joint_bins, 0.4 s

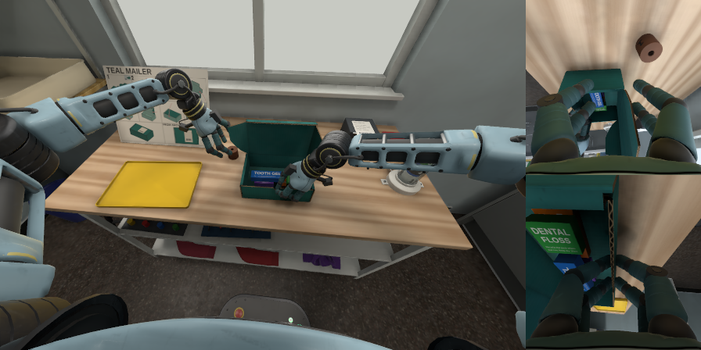R joints 105 36 -117 108 -76 44 62, 451 -27 58, 7 43 -90, -100 -2 -9, 0, tips 18 -5 130, 19 8 130, -19 7 130, -19 -6 131. L joints 99 47 -99 82 -66 70 32, 563 173 134, 9 -42 -90, 100 2 8, 52, tips 19 34 131, 19 -34 131, -19 -34 131, -19 35 131. Torso joints 607. Base. Head 6 50. Camera 130 7 522, 63 6 -77, 10 -100 0

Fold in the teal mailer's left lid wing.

130 128 127 128 130 127 127 0 128 127 129 128 128 128 128 128 128 128 128 128 140 150 114 197 87 88 172 120 128 128 128 128 128 128 128 128 128 128 128 128 127 128 128 128 128 128
